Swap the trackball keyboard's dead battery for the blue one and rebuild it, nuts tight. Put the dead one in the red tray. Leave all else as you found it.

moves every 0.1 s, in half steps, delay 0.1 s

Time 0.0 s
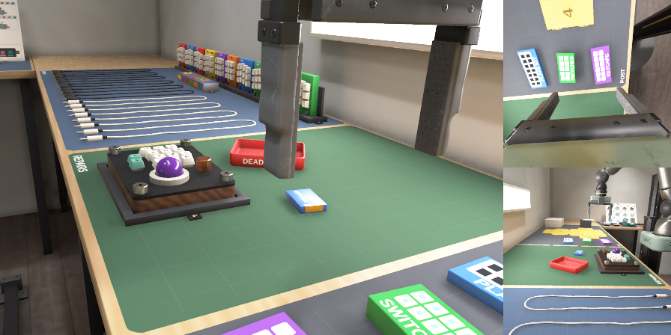C519 R522522317500600500410500457110e456411282

hold
B505500500
B516500500
B531500499
B545501499
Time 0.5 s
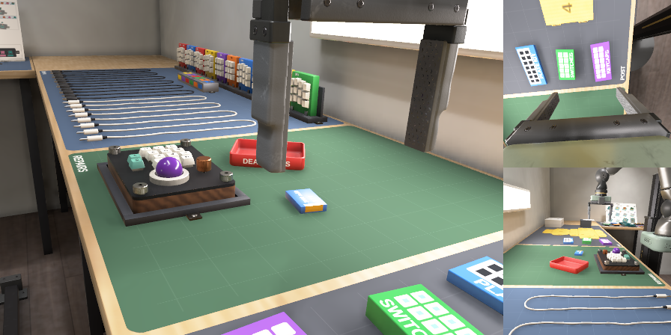C519 R519522323500600501410500457110e453411288

B553501499
B555501499
B552501499
B544500500
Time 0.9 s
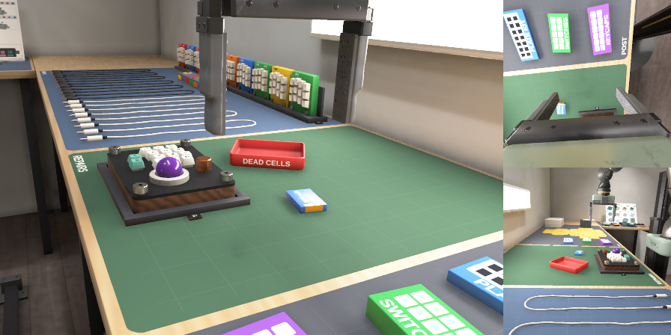C519 R508522344500600500410500457110e442411310

B532501500
B517501500
hold
hold
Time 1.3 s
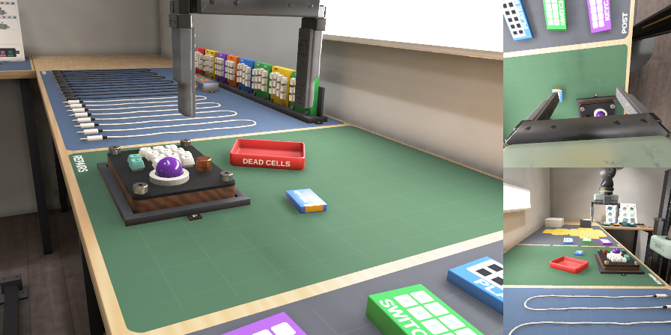C519 R504522353500600500410500457110e438411318

hold
hold
hold
hold
R489500517500544500460
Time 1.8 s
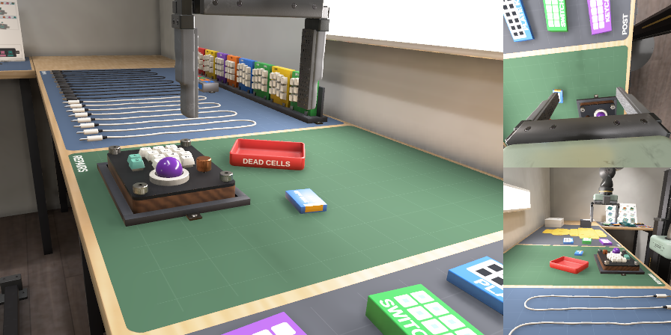C519 R504522352500600500410500457110e438411317

R477500533500586500460
R472500543500600500460
R473500542500602500460
R471500543500600500472
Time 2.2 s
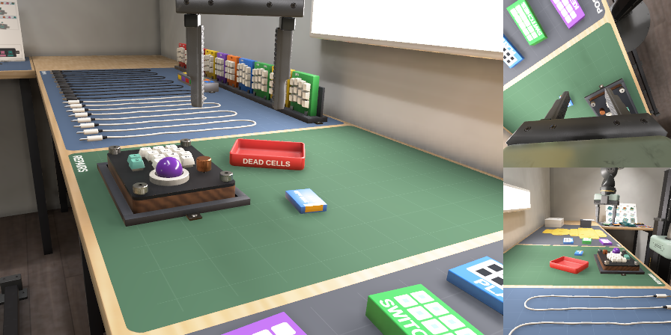C519 R499522360500600500402500518038e435411322

R471502543500600500500
R471502543500602500500
R471500543500602500500
R472500543500602500500
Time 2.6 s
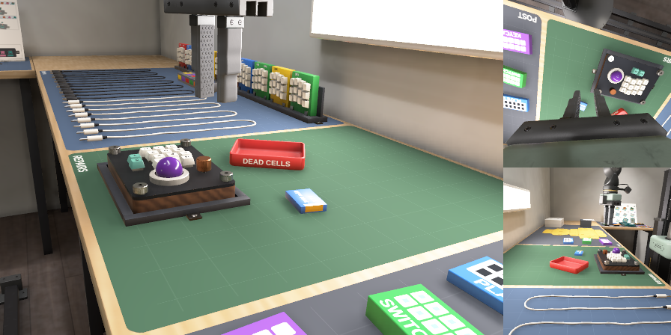C519 R493522369500600500442500582025e432411326

R473500542500600500500
R473500542502600499500
R472500543502602499500e491502517
R472500543500602500500
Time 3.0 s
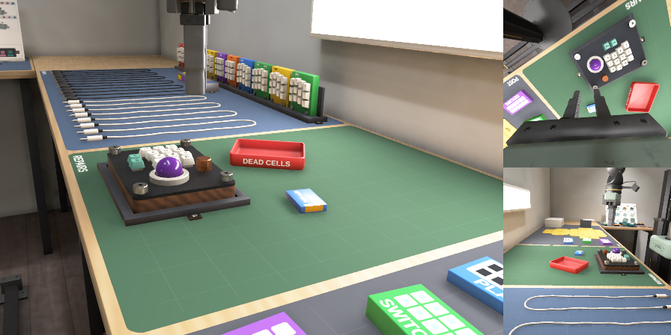C519 R486522379500600500517500599025e430412331

R473500542500600500500
R474500540502602499500
R477500533502594499500
R487500521500558500500
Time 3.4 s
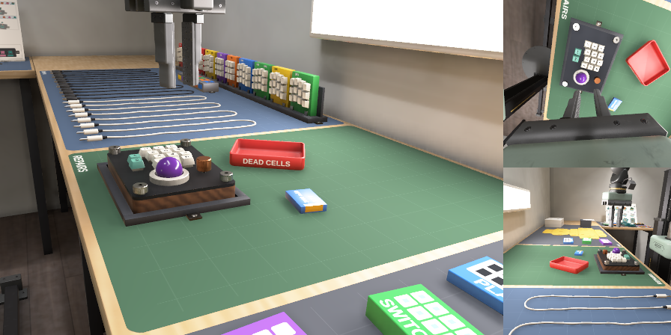C519 R480522388500600500581500559025e426413336

R497500506500520500500
hold
hold
hold
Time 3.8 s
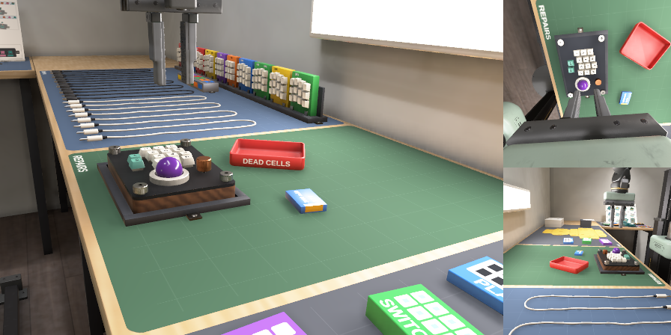C519 R479522390500600500590500544025e426413337

hold
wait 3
R508520498
R516542500
R526562502
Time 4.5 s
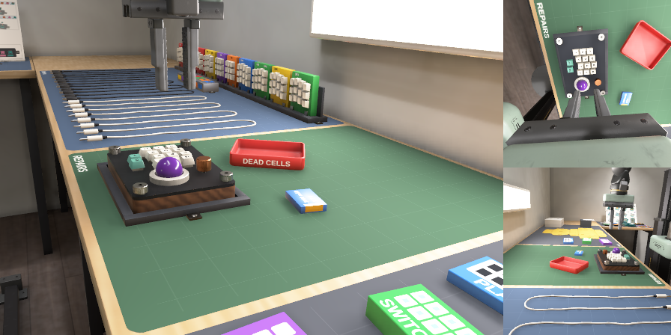C519 R481526390500600500590500544025e428414339

R530574501
R533576502
R529570502
R516558500e534526524
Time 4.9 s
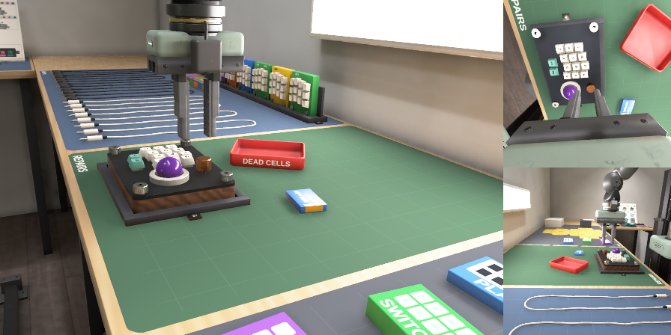C519 R488543390500600500590500544025e436422350

R504546500
R500532500
R498522501
R500516500
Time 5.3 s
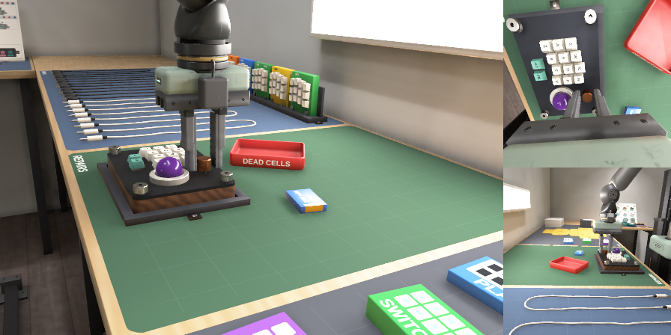C519 R489551390500600500590500544025e440425353

R500512500
hold
hold
R500508500500498500475
hold
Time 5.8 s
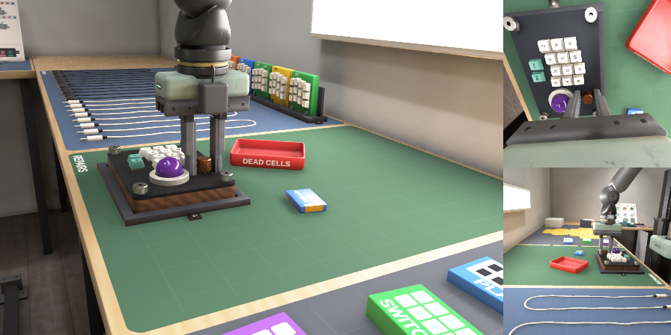C519 R489551390500600500590500544025e441425353

hold
hold
R499508498503500501500
R500508500506500503500
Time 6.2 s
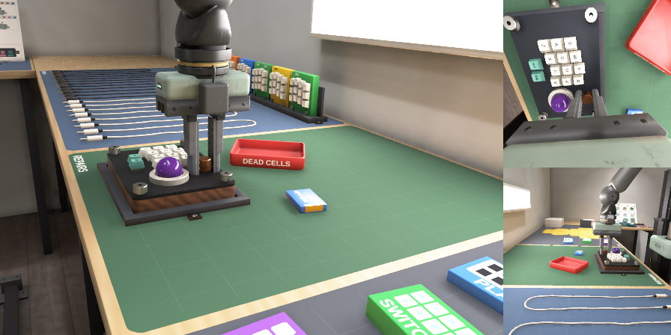C519 R489551390500600501589500545018e441425352

R500506500509500504500
R500506500509500504500
R499506498509502504500
R499508498
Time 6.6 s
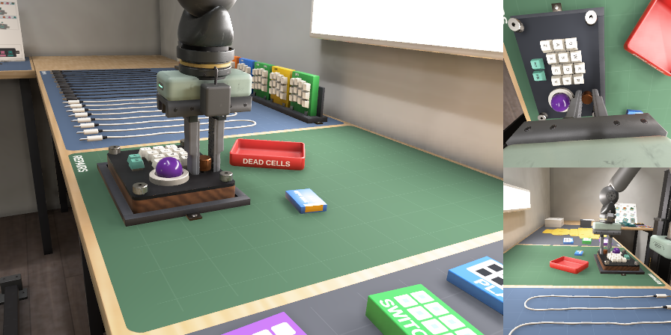C519 R489551390497600507589499545018e444424349

hold
hold
R499502498489500497500
R499494498483500494500
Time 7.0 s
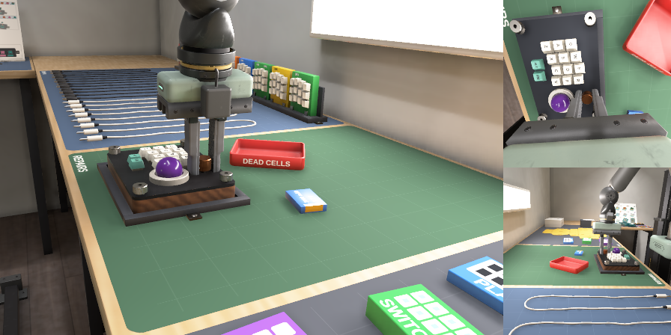C519 R489551390497600507590499544018e443425350

R500482500488500495500
R502470499496500497500
R519474501
R542482502
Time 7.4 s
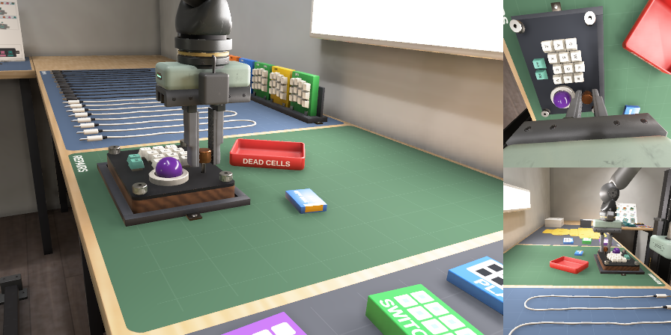C519 R489547390500600500590500544018e439424351

R574490502
R600496504
R614502503
R618502503
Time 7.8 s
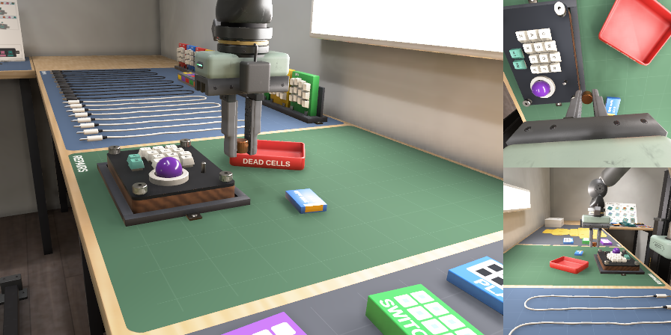C519 R507545391500600500590500544018e450430354

R618500503e572554506
R614502503e570556502
R593512503e560556505
R566526504
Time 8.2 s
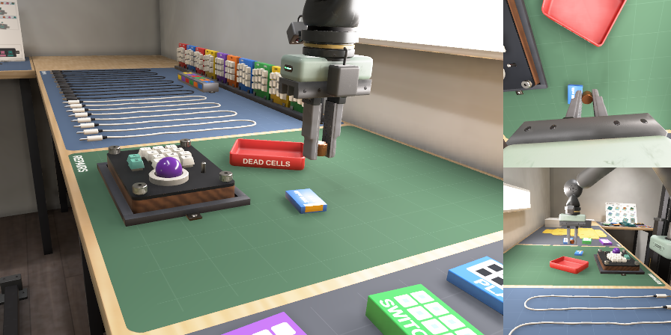C519 R533545391500600500590500544018e465443355

R538544502
R516554500
R504544503
R501526502
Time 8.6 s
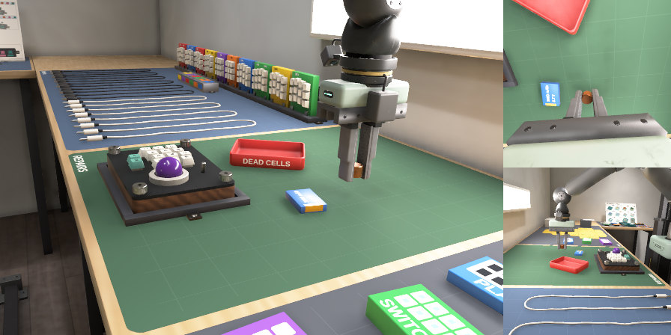C519 R540555392500600500590500545018e470451357

R499514498
R499508498
R500504500
hold
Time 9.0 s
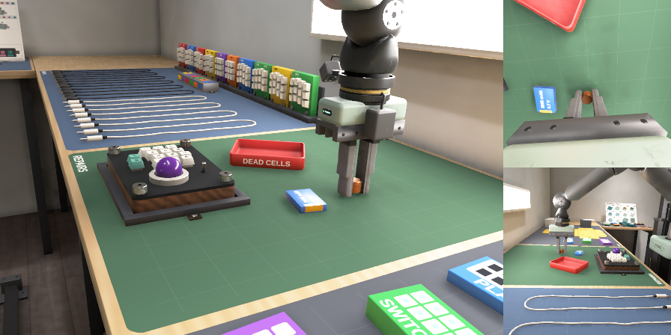C519 R540558392500600500590500545018e471452358

hold
hold
R500498500500500500540
hold
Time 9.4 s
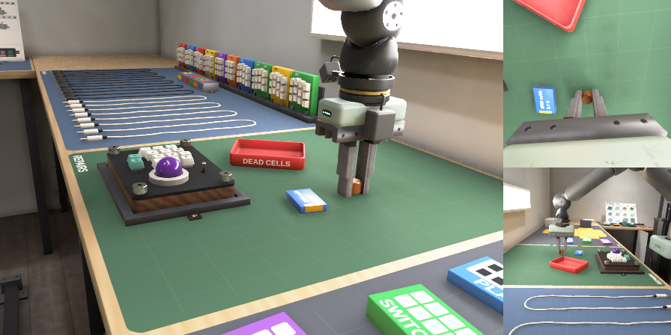C519 R540558392500600500590500545039e471452358

R500500500
hold
R500492500
R500474500
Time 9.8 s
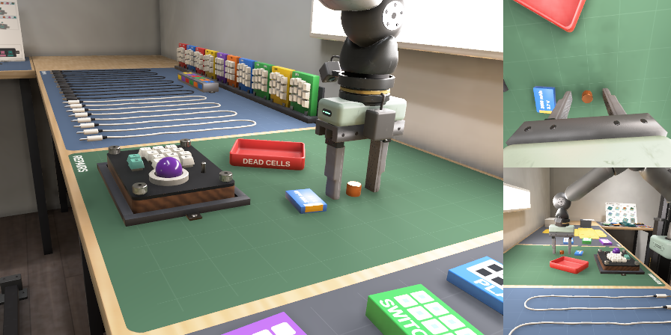C519 R540557392500600500590500545058e471452357

R499454498
R497440499
R483440498
R459454496
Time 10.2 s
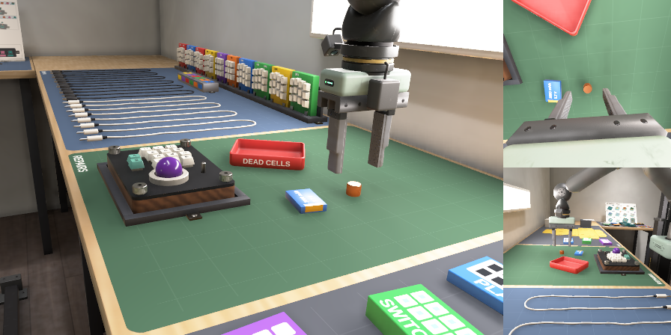C519 R539546391500600500590500545058e467445355

R431472491
R405490486
R388498484
R384500485e437442478
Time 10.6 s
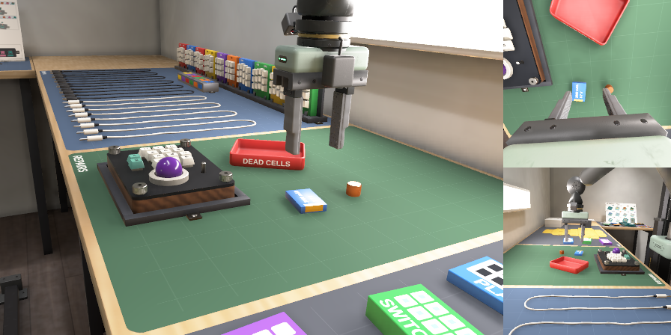C519 R519542389500600500590499544058e453432352

R384500485e438448475
R384500485e436454476
R386500484
R390502483
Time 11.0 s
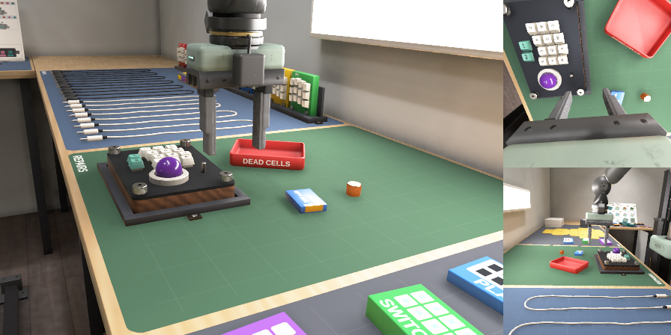C519 R493542385501600500590499544058e439421347

R410510486
R441524492
R470532496
R488532500
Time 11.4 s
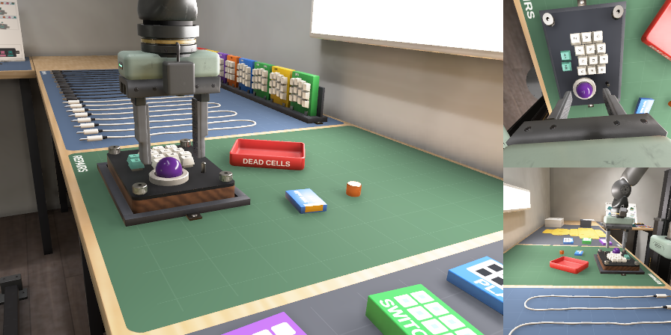C519 R479547383500600500590500544058e433419346

R497526499
R500520500
R500514500
R500510500
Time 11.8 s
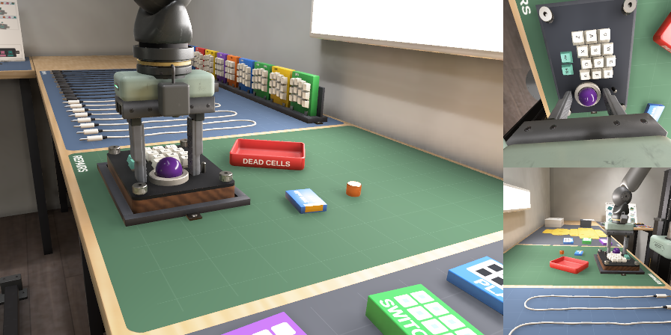C519 R478551383500600500590500544058e435421348

R500508500
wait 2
R500508500500500500460
R500508500500500500460
R500508500500500500460
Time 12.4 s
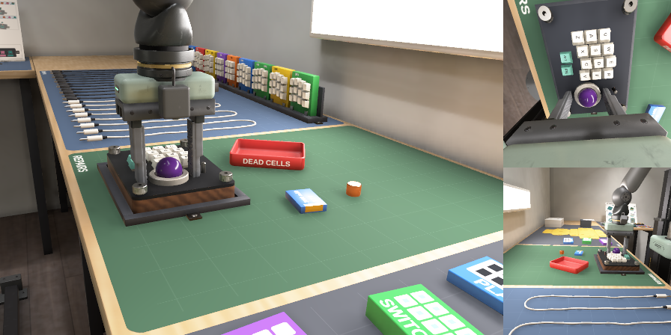C519 R478551383500600500590500544049e435421348

R500508500500498500490
R500508500501498502490
R500508500506500503490
R500508500509500504500
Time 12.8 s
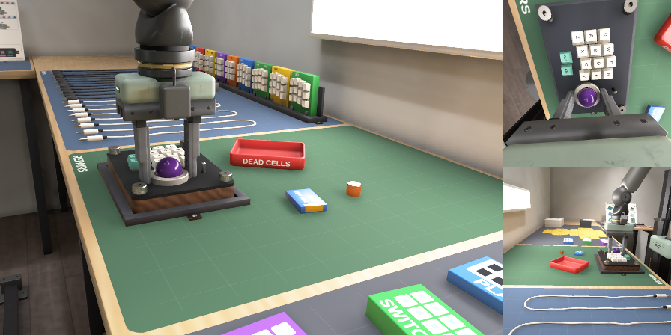C519 R478551383499600501589500545049e436420347

R500508500510500506500
R500508500509500504500
hold
hold
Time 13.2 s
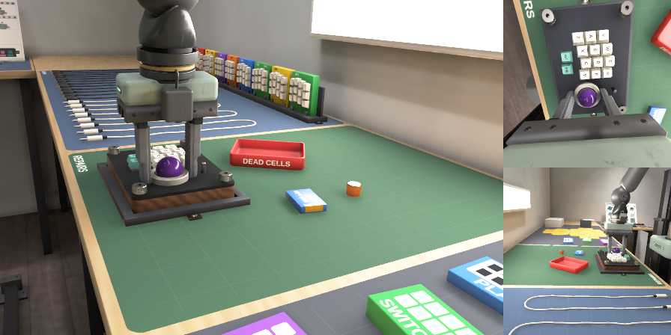C519 R478551383496600508590500545049e439420344

R498502501491500496500
R500496500484500493500
R500486500488500495500
R502476499
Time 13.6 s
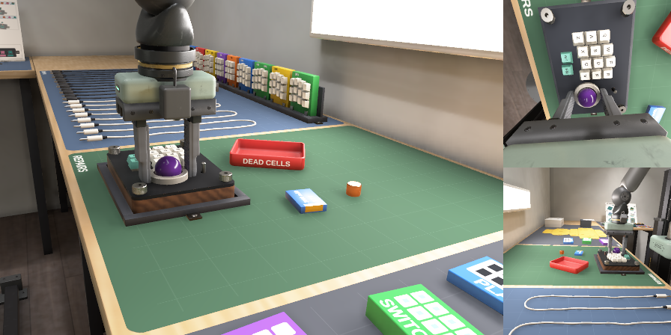C519 R478550383500600501589500545049e435420347

R500468500
R503464498
R517468493
R536478487
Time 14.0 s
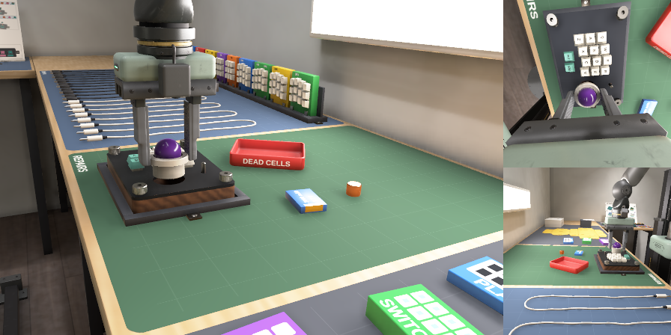C519 R479543382500600500589500545049e432417344

R567488476
R592496465e549514493
R607500461e559520495
R607500461e558522497
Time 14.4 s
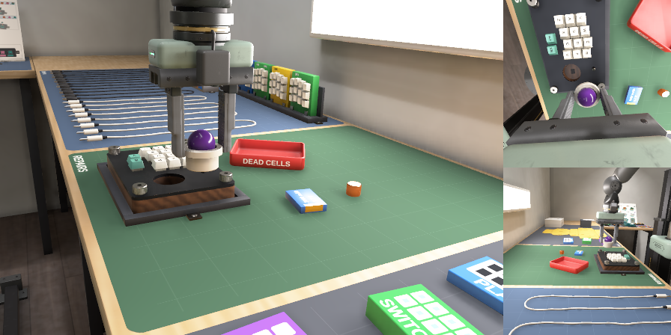C519 R495541376499600500590501545049e442420342

R605500462
R604502460
R585512468
R563526477
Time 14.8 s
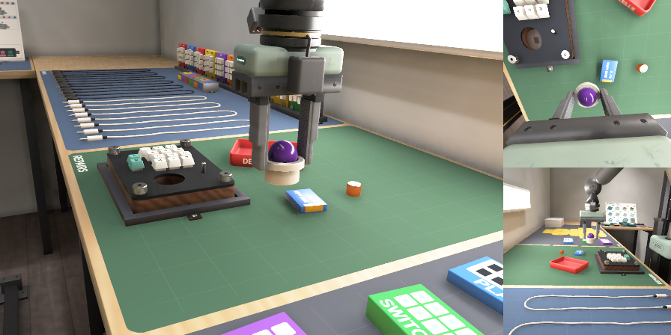C519 R519541368499600500589501545049e455426342

R536542487
R516550496
R503542501
R500526500
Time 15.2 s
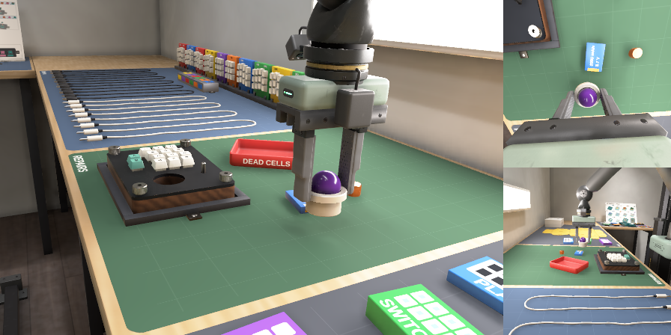C519 R526551365500600500589500545049e461432345

R499514498
R500508500
hold
hold
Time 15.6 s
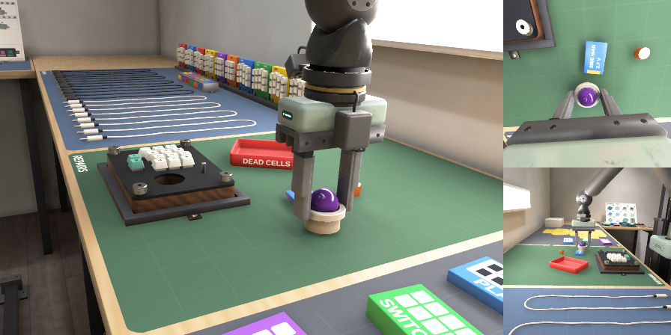C519 R526554365500600500589500545049e462433345

R500502500500500500510
R500502500500500500507
hold
hold
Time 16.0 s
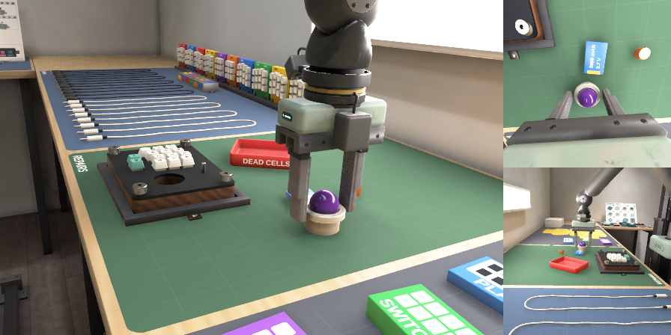C519 R526554365500600500589500545056e462433345

R500496500
R500484500
R498470501500504500500
R490462506500528500500
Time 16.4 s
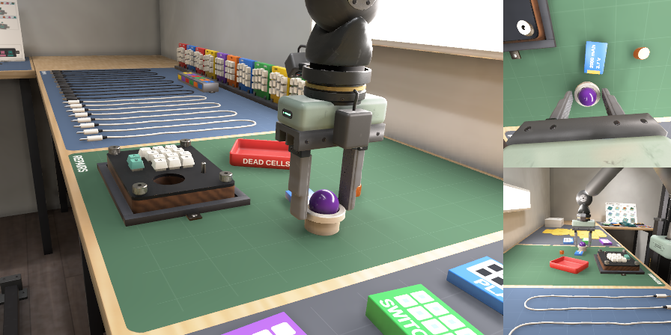C519 R525551365500600500590500544056e461432345

R474462515500554500500
R445474533500564500500
R417490548500564500500e437478523
R404498558499564498500e432480526
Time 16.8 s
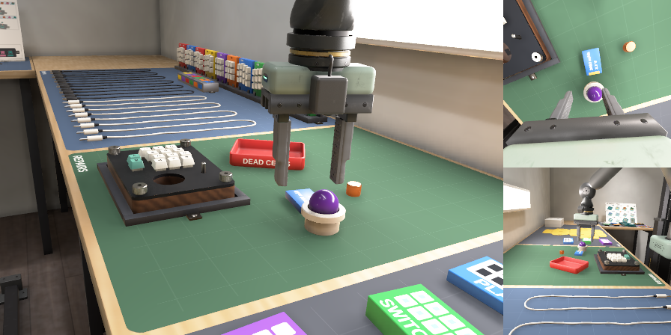C519 R516545371500600500600500506056e449427349

R405500555499564498500
R426508544500564500500
R454514528501560502500
R477520513501538502500
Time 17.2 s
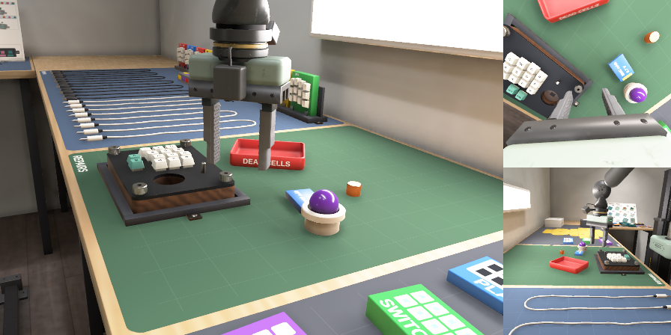C519 R498546381501600500591500458056e437425355

R493522504
R500520500
R502516499
R500508500
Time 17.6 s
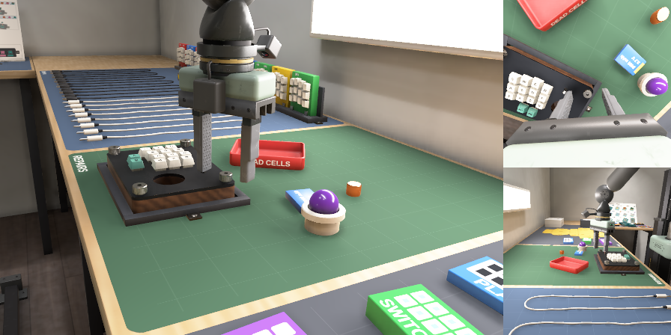C519 R496550382500600500586500448056e438427357

hold
hold
hold
R502500499500500500460
R502500499500500500460
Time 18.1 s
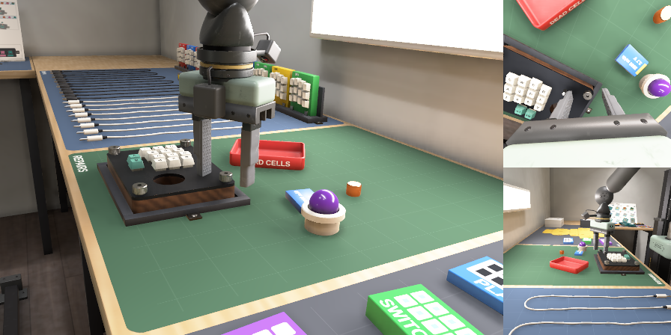C519 R496551382500600500586500448056e438427357

R502500499500500500460
R500500500500500500477
hold
hold
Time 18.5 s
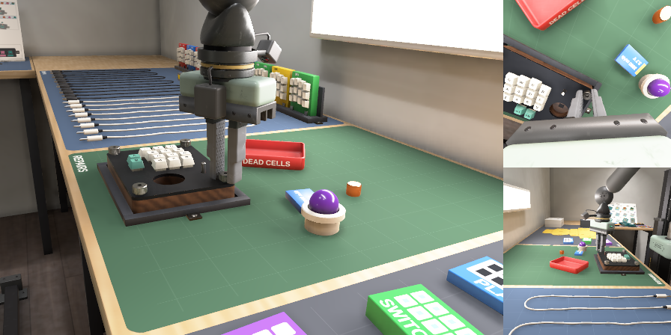C519 R497551382500600500586500448015e438427357

R500500500500474500500
R500500500500426500500
R500500500500394500500
R500500500500384500500e527490467
